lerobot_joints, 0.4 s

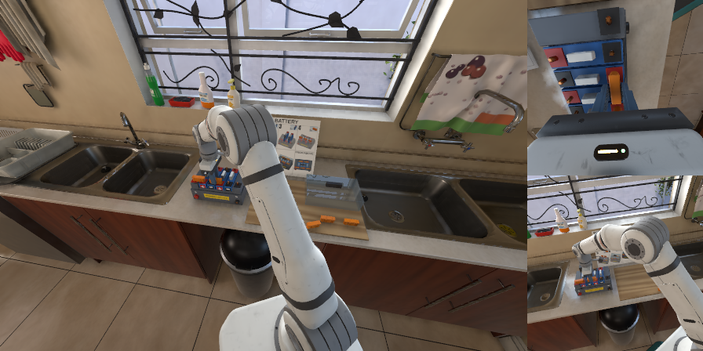R joints -17 37 83 0 60 132, 644 180 126, 1 0 -100, -91 41 -1, 23. Torso joints 533. Base. Camera 6 129 673, 73 -19 -66, -26 -97 0
{"j1.pos": -17.1, "j2.pos": 36.8, "j3.pos": 83.2, "j4.pos": 0.0, "j5.pos": 59.6, "j6.pos": 131.6, "grip.pos": 21, "t1.pos": 533.3, "forward.pos": 0.0, "left.pos": 0.0, "turn_left.pos": 0.0}

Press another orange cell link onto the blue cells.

{"j1.pos": -17.2, "j2.pos": 35.8, "j3.pos": 82.3, "j4.pos": 0.0, "j5.pos": 61.6, "j6.pos": 131.6, "grip.pos": 26, "t1.pos": 533.4, "forward.pos": 0.2, "left.pos": 0.0, "turn_left.pos": 0.0}
